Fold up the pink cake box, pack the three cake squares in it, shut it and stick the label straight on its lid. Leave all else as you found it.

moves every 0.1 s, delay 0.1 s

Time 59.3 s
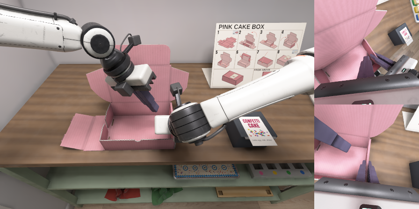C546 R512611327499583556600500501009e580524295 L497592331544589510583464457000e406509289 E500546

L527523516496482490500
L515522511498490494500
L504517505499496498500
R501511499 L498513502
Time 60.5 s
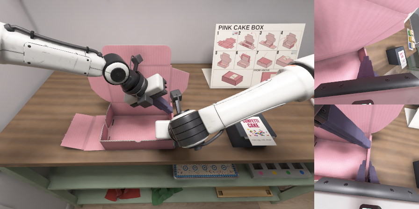C546 R512617327499583556600501502009e580527297 L511603339557579521582444489000e413515295 E500546

R501507500
hold
hold
hold
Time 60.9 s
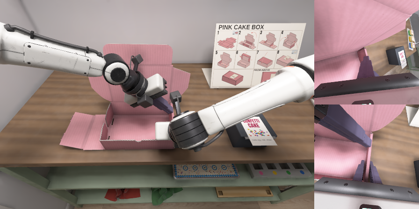C546 R512618326499584555600500502019e579527297 L511603339558579520582443489000e413515295 E500546

hold
hold
hold
hold
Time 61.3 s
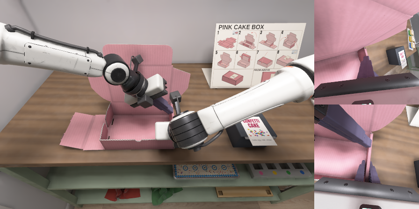C546 R512618326499584555600500502013e579527297 L511603339557579520582444489000e413515295 E500546

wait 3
R501502502
hold
hold
R500502502500500500487
hold
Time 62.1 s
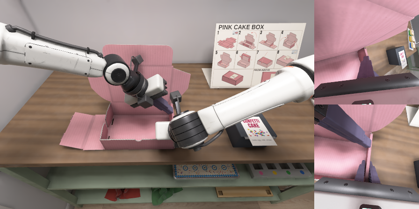C546 R513618326499584555600500502013e580527297 L511603339557579520582444489000e413515295 E500546

hold
hold
hold
hold
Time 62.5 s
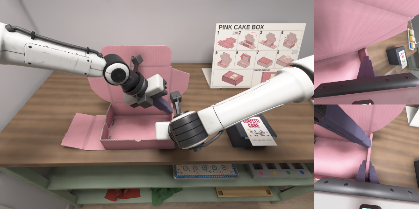C546 R513618326499584555600500501009e580528297 L511603339557579520582444489000e413515295 E500546

L497519499
L496501498e506489498
L493476497499500505500
L478465494501500506500
R500501500499500500500 L454474491501499508500
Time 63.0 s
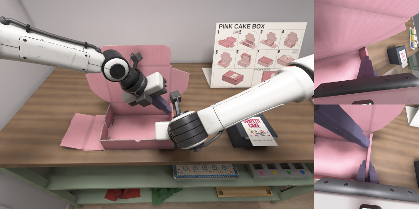C546 R512618326499584555600500502009e579527296 L509599337555581519584446490000e413511292 E500546

R500503500 L439489489500498509500
R500505500 L435496488500498510500e458497474
L435498488500498510500e455507473
L435498489500498510500e456514471
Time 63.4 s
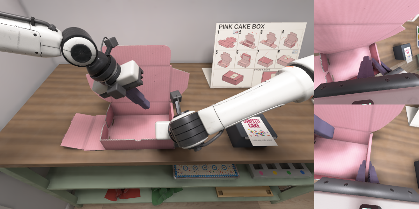C546 R512618326499584555600500502009e580527296 L486592333544587522590457492000e397505282 E500546

L434499488499498510500e460514468
L434498488499498510500e462517466
L434498488499499510500e466519466
L434501489499499509500e470519465
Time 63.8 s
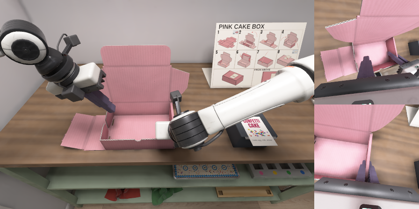C546 R512618326499584555600500502009e579527296 L458590328531592524595469495000e379511268 E500546

L436510492497499507500e475524469
L439521494494499505500
L441529496492500503500
L444532497492500501500
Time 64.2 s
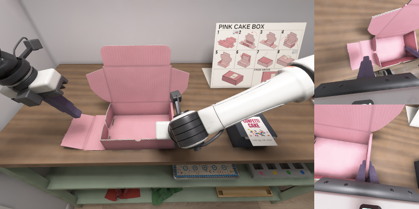C546 R512618326499584555600500502009e580527296 L431594325522595520598478498000e367521255 E500546

L454536498493500501500
L467540499494500501500
L484541500
L498539500499500501500
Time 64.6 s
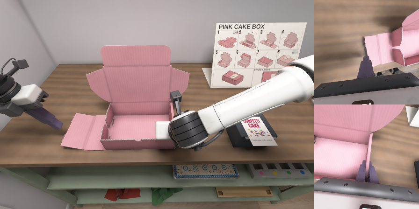C546 R512618326499584555600500502009e580527296 L411609324521597510598478500000e365529251 E500546

L503526500e502511508
L502510501e500508502
Le500501500
hold
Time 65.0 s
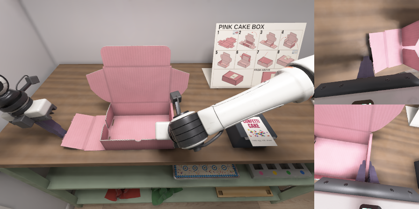C546 R512618326499584555600500502009e579528296 L410621324521597508598479500000e365533254 E500546

hold
L509491501502501492515
L518480502504502485535
L522472502508502484500
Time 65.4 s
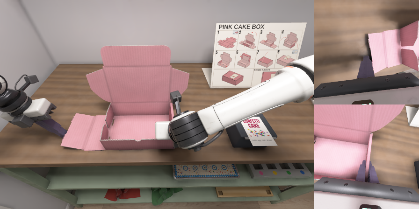C546 R512618326499584555600500501009e579527296 L411620324522597509598478499000e364533252 E500546

L527470502511503485540
L528473503512503489522
L529475505513502492518
L534480505512501495500
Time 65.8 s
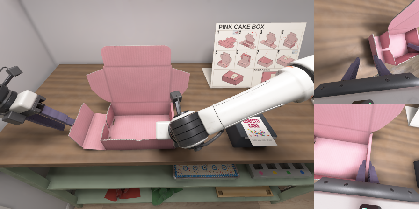C546 R513618326499584555600500501009e580527296 L422606325545587522589456490055e361535243 E500546

L539485505511501498500
L542493505510501500500
L543501503509500502496e504493517
L539508500508497506500e508490526
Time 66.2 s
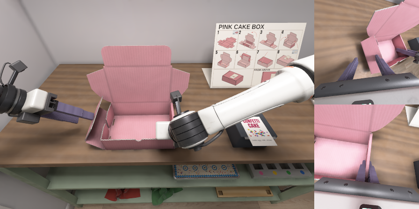C546 R513618326499584555600500501009e579527296 L438599327548579537588455481068e361535243 E500546

L533511497508495510488
L525514496506493513500
L517516497504491515487
L509514499502490516500
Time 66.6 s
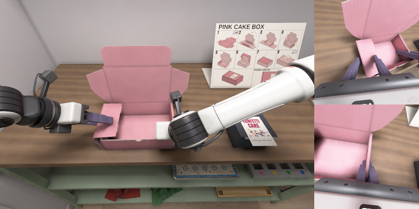C546 R513618326499584555600500502009e580527296 L453603326534580549594470483056e366531257 E500546

L503512499501490515489
L498510499500491514500
L495507499499493512490
L493505499499495508490
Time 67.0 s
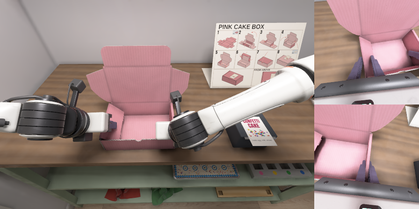C546 R513618326499584555600500501009e579527296 L455608325511583555599490495033e379529275 E500546

L494504499499498504490
L493503500
L494502500
hold
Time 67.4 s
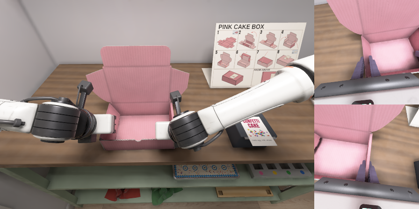C546 R512618326499584555600500502009e579527296 L454609325500583555600499501019e383528279 E500546

L495502500499499501493
L496502500499499501490
hold
L497502500499500501492
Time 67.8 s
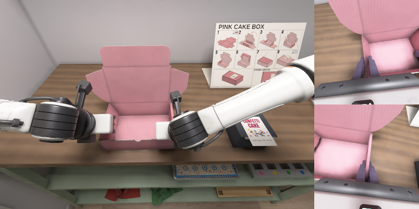C546 R512618326499584555600500502009e579527296 L453609325500583555600499502017e382528279 E500546

L497502500499500501492
L497502500499500501492
hold
hold
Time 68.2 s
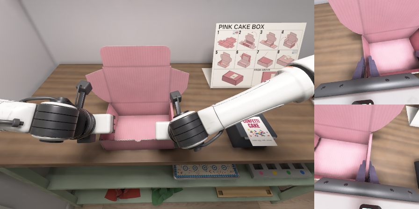C546 R512618326499584555600500502009e579527296 L453609325500583555600499502015e383528279 E500546

hold
hold
hold
hold
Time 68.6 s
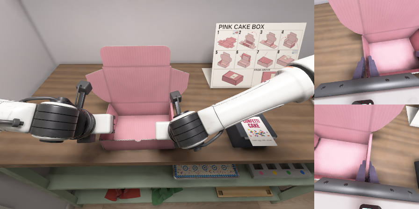C546 R512618326499584555600500502009e579527296 L453609325500583555600499502015e383528279 E500546

hold
hold
hold
hold
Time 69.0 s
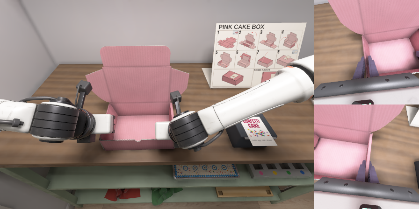C546 R512618326499584555600500502009e579527296 L453609325499583555600500502014e383528279 E500546

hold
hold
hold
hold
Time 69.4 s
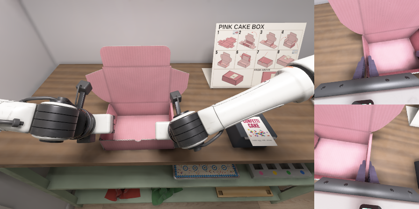C546 R512618326499584555600500502009e579527296 L453609325499583555600500502014e383528279 E500546

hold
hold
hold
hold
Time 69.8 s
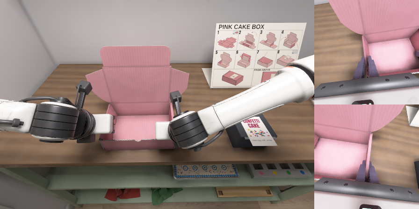C546 R512618326499584555600500502009e579527296 L453609325499583555600500502013e383528279 E500546

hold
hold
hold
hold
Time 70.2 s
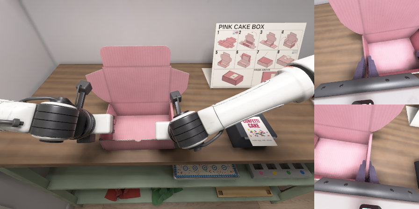C546 R512618326499584555600500502009e579527296 L453609325499583555600500502013e383528279 E500546

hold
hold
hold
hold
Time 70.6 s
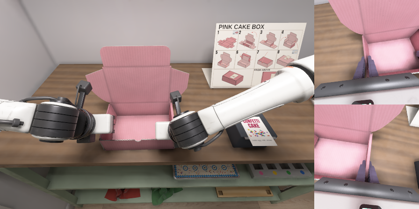C546 R512618326499584555600500502009e580527296 L453609325499583555600500502012e383528279 E500546

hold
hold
R501505500499500500515
L499502500499500500490
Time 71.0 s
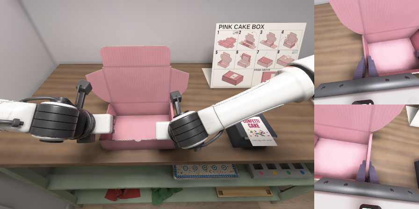C546 R512618326499584555600500502009e580527296 L453609325499583555600500502012e383528279 E500546

hold
hold
R499502501
hold
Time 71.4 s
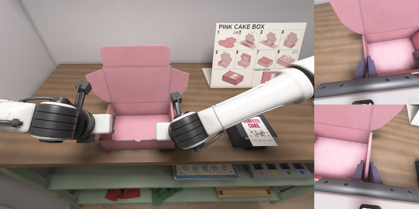C546 R513619326499584554600500502024e580528296 L453609325499584555600500502011e382528279 E500546

R500495496
R500476484
R500456473e503469493
R495448471499499502500e505465490
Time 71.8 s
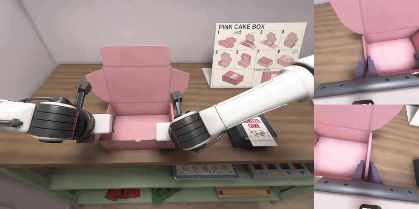C546 R512615323499584554600500502024e580525295 L453609325499584555600500502010e382528278 E500546

R486452478497498504500e505471490
R467469499493496510500e504489495 Le501497500
R449485520489493515476 L499503500
R442493530487492517500 L499507501499500500504
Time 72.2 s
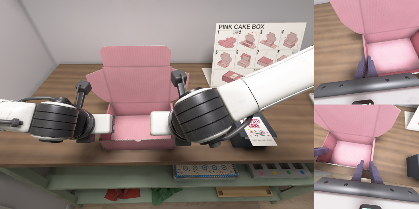C546 R507597314493585552600506504024e582514292 L453609325499584555600500502010e383528279 E500546

R440494531488492518500 L499512501
R440494531488492519500 L499516500
R441495532489493519500 L499521500
R441500529491494516500 L499525500
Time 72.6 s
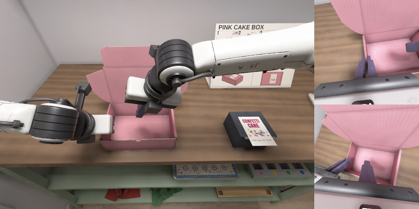C546 R483593326466588533594531512000e578524296 L453609325500583556600499502009e382529279 E500546

R443507522493495513500 L499521500
R455519512496497508500 L499515499
R471527505
R487524502 L499509499
